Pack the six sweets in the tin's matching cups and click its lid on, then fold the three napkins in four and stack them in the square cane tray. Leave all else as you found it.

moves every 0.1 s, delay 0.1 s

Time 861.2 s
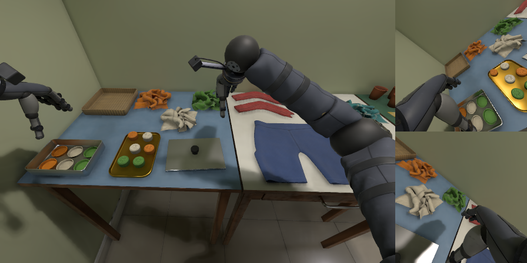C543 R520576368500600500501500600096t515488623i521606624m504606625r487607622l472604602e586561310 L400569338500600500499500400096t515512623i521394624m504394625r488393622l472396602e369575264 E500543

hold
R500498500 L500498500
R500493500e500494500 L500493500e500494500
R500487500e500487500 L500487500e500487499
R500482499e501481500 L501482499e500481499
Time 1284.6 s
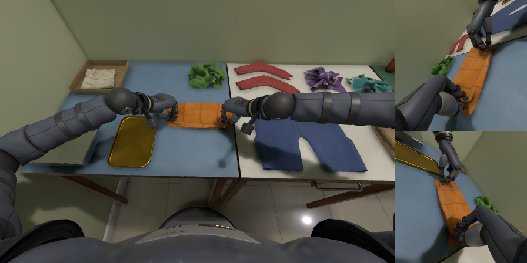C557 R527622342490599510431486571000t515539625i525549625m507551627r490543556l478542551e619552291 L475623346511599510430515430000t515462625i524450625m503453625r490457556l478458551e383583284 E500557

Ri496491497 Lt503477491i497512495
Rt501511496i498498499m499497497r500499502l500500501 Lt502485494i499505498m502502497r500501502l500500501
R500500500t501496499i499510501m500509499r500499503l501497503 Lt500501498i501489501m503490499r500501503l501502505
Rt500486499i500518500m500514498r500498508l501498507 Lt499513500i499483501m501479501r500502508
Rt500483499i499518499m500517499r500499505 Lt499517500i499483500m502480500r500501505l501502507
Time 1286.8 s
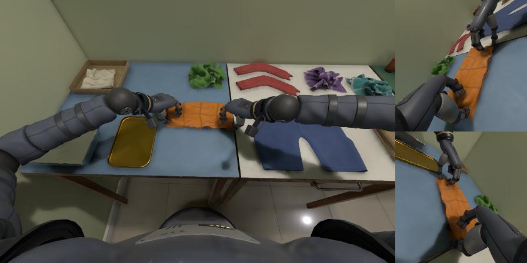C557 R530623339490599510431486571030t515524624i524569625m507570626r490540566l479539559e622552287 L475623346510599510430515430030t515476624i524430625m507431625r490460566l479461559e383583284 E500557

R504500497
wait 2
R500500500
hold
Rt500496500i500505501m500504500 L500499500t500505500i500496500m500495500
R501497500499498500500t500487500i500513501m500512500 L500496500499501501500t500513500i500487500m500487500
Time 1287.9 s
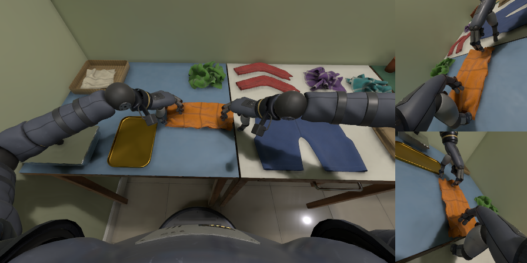C557 R532618339490599508425487565058t515511624i524583625m507584626r490540566l479539559e623545286 L475618347510599509425513436058t515489624i524416625m507417625r490460566l479461559e384580287 E500557

R497493512499486499500e487476514 L503493510499513501500
R494496519499486498500 L503497513499514501500
R492498523500486498500 L503498515500515502500
R492499523500485499500 L505499516500515502500
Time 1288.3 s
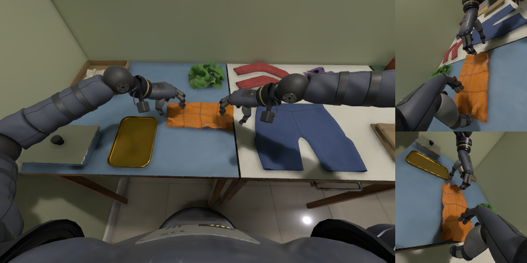C557 R530615345492600505414490549060t515509624i524584625m507584626r490540566l479539559e616539293 L476615352509599505413510452060t515491624i524416625m507416625r490460566l479461559e388577293 E500557

R493499523499485499500 L506499516499514501500
R492499523499485499500 L505498516499514501500
R491499522500485498500 L504498516500515502500
R491498522500485498500e478510519 L504499516500515502500
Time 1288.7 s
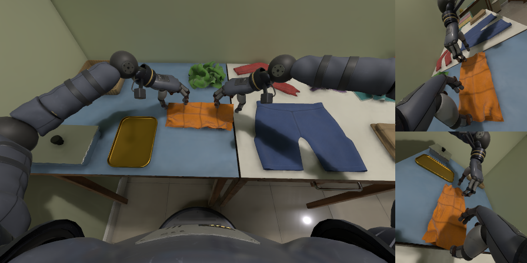C557 R527615355493600502404492528060t515509624i524584625m507584626r490540566l479539559e609546301 L478615359508600502404508473060t515491624i524416625m507416625r490460566l479461559e396577300 E500557

R492498522500486499500e477508519 L505499516500514501500
R493498519500488499500 L504499513500511501500
R495500514500491499500 L503498510500509501500
R497499509500494500500 L502499506500506501500
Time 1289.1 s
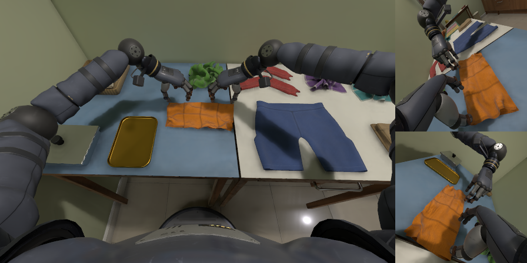C557 R523614364494600500401494509060t515509624i524584625m507584626r490540566l479539559e600550307 L480614365506600500401506492060t515491624i524416625m507416625r490460566l479461559e404576306 E500557

R498499506500496500500 L501499504500504501500
hold
hold
hold
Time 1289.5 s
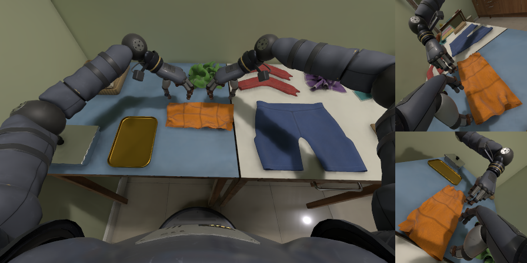C557 R523614366494600500400494504060t515509624i524584625m507584626r490540566l479539559e598550309 L480614367505600500400505497060t515491624i524416625m507416625r490460566l479461559e406575308 E500557

R501501499 L500502499
R502504498 L500504498
R503507497 L500508498
R504510496 L500511498
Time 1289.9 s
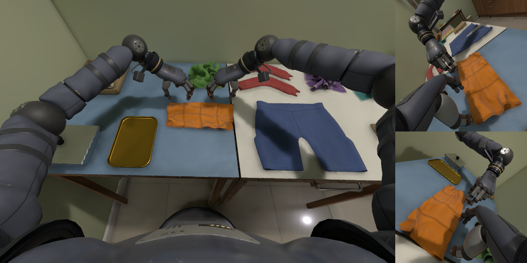C557 R523615366494600500400494504060t515509624i524584625m507584626r490540566l479539559e599551308 L480615367505600500400505497060t515491624i524416625m507416625r490460566l479461559e406576307 E500557

R503514497 L500514498
R502516499 L500515499e499503498
R500514500 L500514500
R500511500 L500510500
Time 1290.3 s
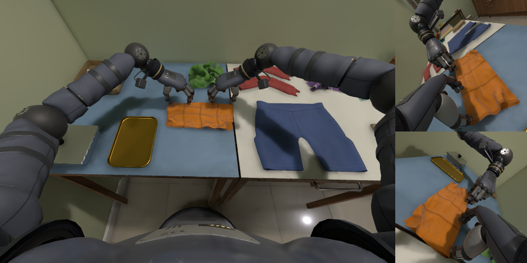C557 R524621365494600500400494504060t515509624i524584625m507584626r490540566l479539559e599555308 L480622366505600500400505497060t515491624i524416625m507416625r490460566l479461559e406578306 E500557

R500507500 L501507499
R500505499 L500503500
L500503500
Rt501499500
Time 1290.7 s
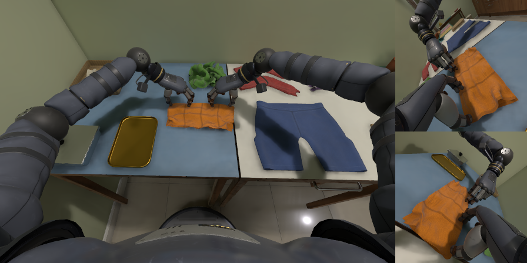C557 R524623365495600500400495504059t514510624i524584625m507584626r490540566l479539559e598556309 L480624366505600500400505497060t515491624i524416625m507416625r490460566l479461559e407579307 E500557

Rt502498500
hold
R501503500
hold
L500502500500500499500
R500501500t502498500 L500501500
R500499500 L500498500
R500494500 L500492500t500499500
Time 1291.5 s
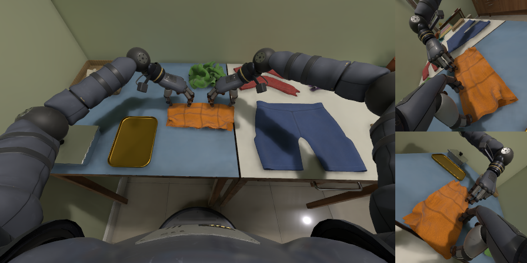C557 R524623365495600500400495504060t515509624i524584625m507584626r490540566l479539559e598556308 L481623366505600500400505497060t515491624i524416625m507416625r490460566l479461559e406579306 E500557

R501489500500500500500e502491499 L502487500
R505488499t499500500e505490497 L508487500
R510490499t499501500e508494495 L514491500
R515494501e508498495 L518496500
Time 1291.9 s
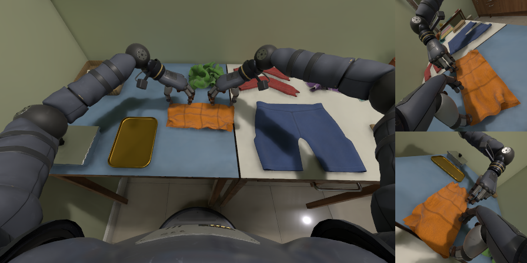C557 R526620365495600500400495504061t516508624i524584625m507584626r490540566l479539559e601553307 L483619366506600500400506497059t515490624i524416625m507416625r490460566l479461559e408577308 E500557

R516498502e508499494 L519499501
R512505501 L516505501
R507511499 L513510500
R503513499 L507512500
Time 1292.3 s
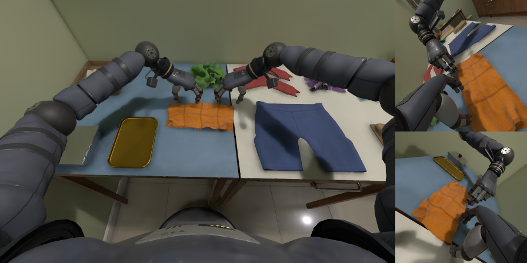C557 R531620365495600500400495504060t515509624i524584625m507584626r490540566l479539559e602555306 L490620366505600500400505497059t515490624i524416625m507416625r490460566l479461559e413578310 E500557

R501511500 L502511501
R500507500 L500508500
R500504500 L499506499
hold
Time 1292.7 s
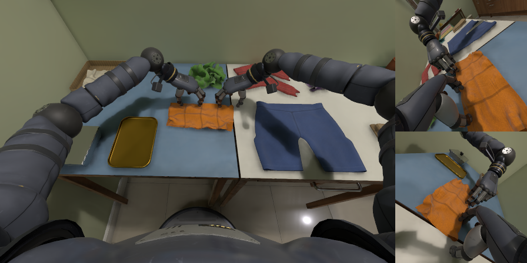C557 R532624365495600500400495504060t516509624i524584625m507584626r490540566l479539559e602556306 L492624366506600500400506497059t515490624i524416625m507416625r490460566l479461559e414580309 E500557

Lt501501500
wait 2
R500499500 L500500500
R500495500t499501501 L500496500
R500486501t499500500 L500490500
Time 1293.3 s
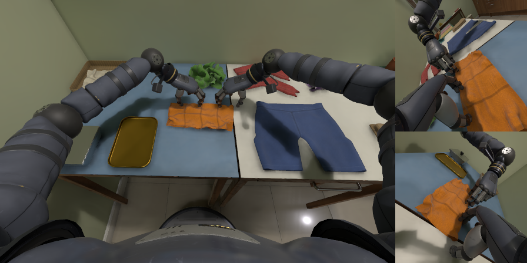C557 R532624365495600500400495504060t515509624i524584625m507584626r490540566l479539559e602556306 L492624366505600500400505497060t515491624i524416625m507416625r490460566l479461559e414579309 E500557

R501478500 L499484499
R505474497500502501500e508485496 L496481496
R510473496500505502500e514484491 L493482493500501501500
R515475495500507503500e520488485 L490487488500501502500
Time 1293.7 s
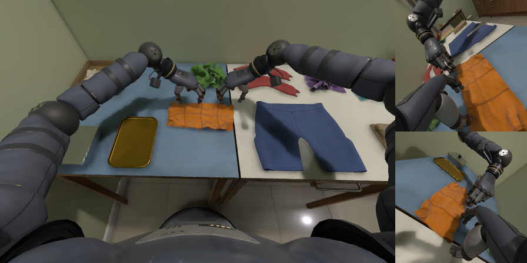C557 R534614365494600500400494506060t515509624i524584625m507584626r490540566l479539559e606549303 L490617365505600500400505497060t515491624i524416625m507416625r490460566l479461559e411576309 E500557

R519476494501508503500e522491481 L487493484500501502500
R520477493501508503500t501500500e522490479 L485497482500501502500
R519478493500508503500 L485498482499502502500
R516481495500507503500 L488498486
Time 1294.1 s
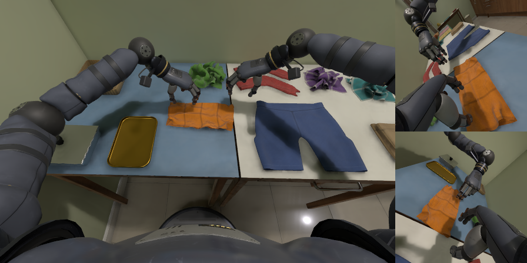C557 R542603362490599503402489518060t515509624i524584625m507584626r490540566l479539559e616545294 L484613358502600501400502499060t515491624i524416625m507416625r490460566l479461559e403575306 E500557

R513485496500506502500 L491498490500501501500
R509491497500504501500 L494499493
R505495499500502501500 L496499495500500501500
R502497499
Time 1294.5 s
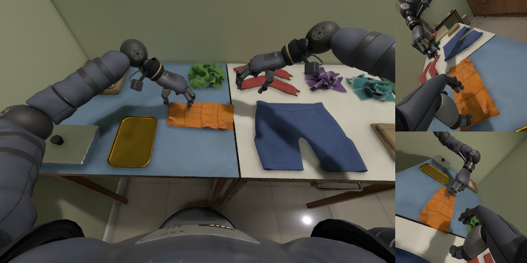C557 R547597361487599504404486526060t515509624i524584625m507584626r490540566l479539559e620544290 L481613354501600500400501500060t515491624i524416625m507416625r490460566l479461559e399575304 E500557

L499500500
hold
hold
L500502500500501500500
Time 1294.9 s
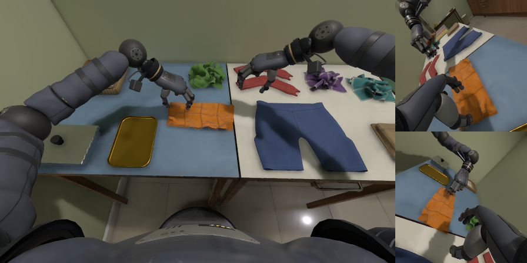C557 R547597360487599504404486526060t515509624i524584625m507584626r490540566l479539559e620544289 L480613354500600500400500500060t515491624i524416625m507416625r490460566l479461559e399575304 E500557

L501505500
L503509500500502500500
L504512500500504500500e505502502
L503515500e504503501
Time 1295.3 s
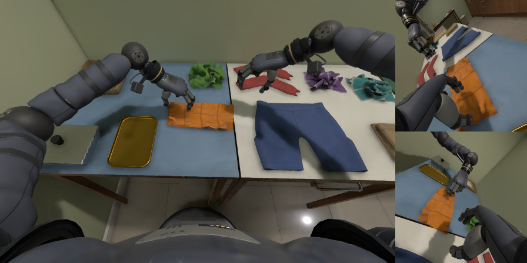C557 R547597360487599504404486526060t515509624i524584625m507584626r490540566l479539559e620544289 L481617354500600500400500504060t515491624i524416625m507416625r490460566l479461559e401576304 E500557

L501517500500502500500
L500516500
L500512500
R500500500 L500508500
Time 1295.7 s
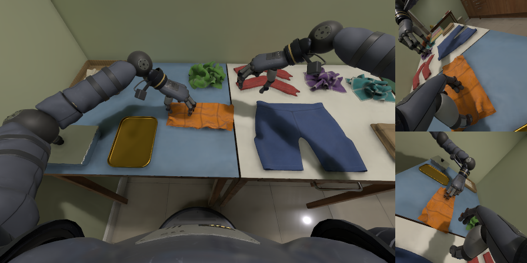C557 R547597360487599504404486526060t515509624i524584625m507584626r490540566l479539559e620544289 L482623354500600500400500506060t515491624i524416625m507416625r490460566l479461559e402579303 E500557

L500505500
hold
Lt500499500
L500502500
Lm500499500
hold
Lm499499501
Lt500495501i499505501m500503501
Lt500494500i500506500m500505500
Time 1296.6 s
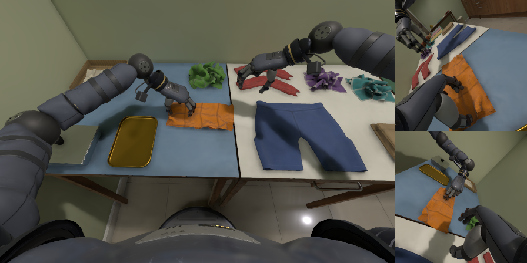C557 R547597360487599504404486526060t515509624i524584625m507584626r490540566l479539559e620544290 L482624354500600500400500506060t515491624i524416625m506416625r490460566l479461559e402579304 E500557

Lm500505500
Lt500496500i500505500m500505500
Lt500496500i500505500m500505500
Lt500496500i500505500m500505500
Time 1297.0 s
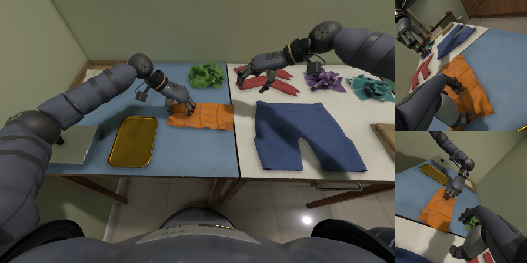C557 R547597360487599504404486526060t515509624i524584625m507584626r490540566l479539559e620544290 L482624354500600500400500506050t515487624i524422625m506422625r490460566l479461559e402579304 E500557

Lt500496500i500505500m500505500
Lt500495500i500505500m500505500
Li500505500m500505500
Lt500495500i500505500m500505500
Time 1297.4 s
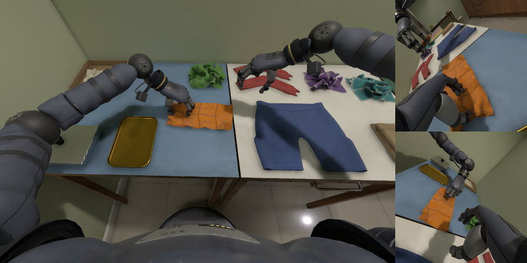C557 R547597360487599504404486526060t515509624i524584625m507584626r490540566l479539559e620544290 L482624354500600500400500506041t515483624i524427625m506428625r490460566l479461559e402579304 E500557

Lt500495500i500505500m500505500
Lt500495500i500505500m500505500
Lt500495500i500506500m500505500
Lt500495500i500506500m500505500
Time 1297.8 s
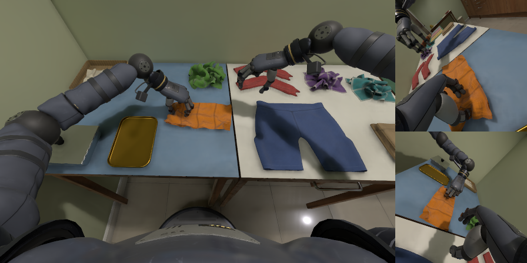C557 R547597360487599504404486526060t515509624i524584625m507584626r490540566l479539559e620544290 L482624354500600500400500506031t515479625i524432626m506434625r490460566l479461559e402579304 E500557

Lt500494500i500506500m500505500
Lt500494500i499506500m500505500
Lt501494500i499506500m500505500
Lt501494500i500506500m500505500
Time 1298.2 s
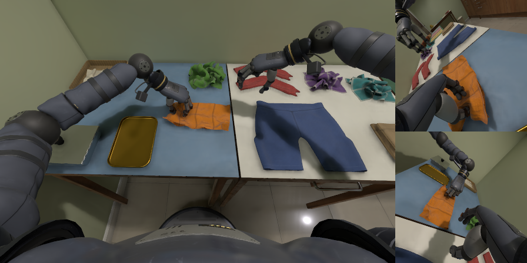C557 R547597360487599504404486526060t515509624i524584625m507584626r490540566l479539559e620544290 L482624354500600500400500506020t514474625i524439626m506440625r490460566l479461559e402579304 E500557

Lt501494500i500507500m500505500
Lt500494500i500507500m500505500
Lt500493500i500507500m500505500
Lt500493500i500508499m500505500
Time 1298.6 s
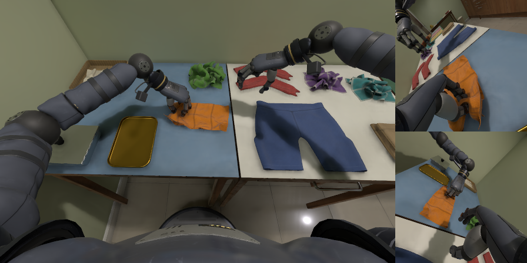C557 R547597360487599504404486526060t515509624i524584625m507584626r490540566l479539559e620544290 L482624354500600500400500506008t515468625i524446626m506446626r490460566l479461559e402579304 E500557

Lt500493499i500507498m500506499
Lt500492499m500506499
Lt501488496i498505498m499505497r500500499
Lt502479493i497508497m499509495r500500497l500500498
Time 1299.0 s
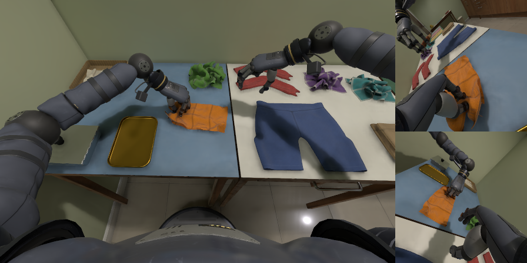C557 R547597360487599504404486526060t515509624i524584625m507584626r490540566l479539559e620544290 L482624354500600500400500506000t514466626i525452625m507449626r490460566l479461559e402579304 E500557

Lt503471489i495512495m498513493l501500497
Lr500500497
Lr500500497l501499497
Lt504472489m496512493r500500497
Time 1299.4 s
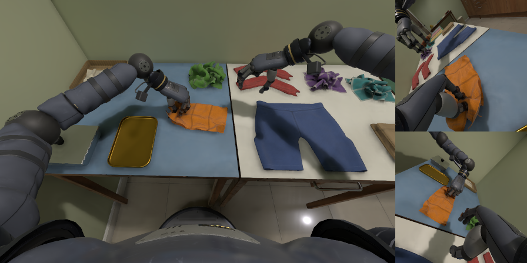C557 R547597360487599504404486526060t515509624i524584625m507584626r490540566l479539559e620544290 L482624354500600500400500506000t514465625i521452625m509450626r490460563l479461557e402579304 E500557

Lr500500497l500500498
Lr500500497l500500498
Ll500500498
Lr500499497l500499498
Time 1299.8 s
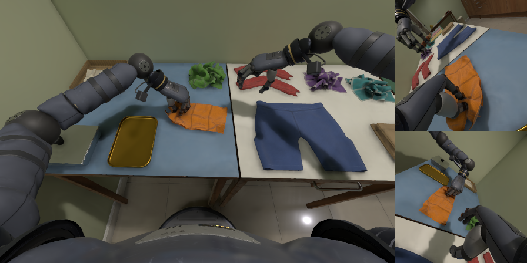C557 R547597360487599504404486526060t515509624i524584625m507584626r490540566l479539559e620544290 L482624354500600500400500506000t513465625i521452625m508450626r491460559l479460553e402579304 E500557

L500500499l500499498
L500496499
L500489500r499499499l500499499
L500481501
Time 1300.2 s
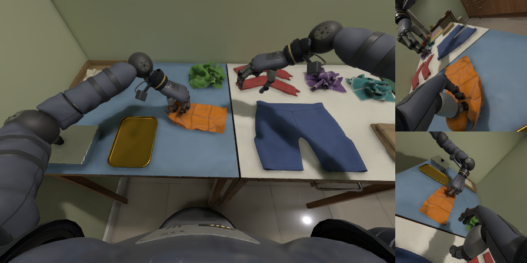C557 R547597360487599504404486526060t515509624i524584625m507584626r490540566l479539559e620544289 L482621354500600500400500506000t513465625i521452625m508450626r490459557l479459552e402578304 E500557

L499475501500498499500r499499499l500499499
L498472500500496498500r500498499
L498471500500495498500
L498471501500494498500
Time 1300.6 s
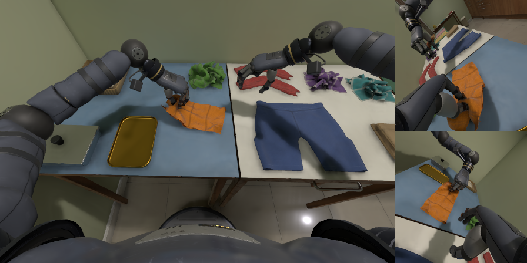C557 R547597360487599504404486526060t515509624i524584625m507584626r490540566l479539559e620544289 L481610354502600500400502501000t513465625i521452625m508450626r490457556l478458551e400574304 E500557

L498472500499494498500e493487500
L498473500499495498500e493486500
L498479501500496499500
L499488500500497499500
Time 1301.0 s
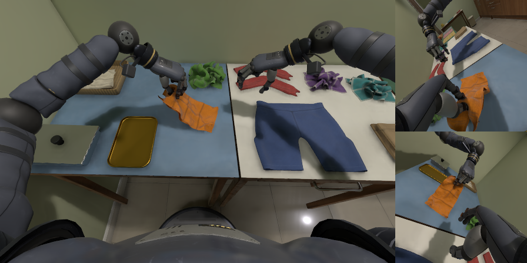C557 R547597360487599504404486526060t515509624i524584625m507584626r490540566l479539559e620544290 L481598354505600500400505493000t513465625i521452625m508450626r490457556l478458551e397569304 E500557

L500495500
hold
hold
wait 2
L498493501501498500500
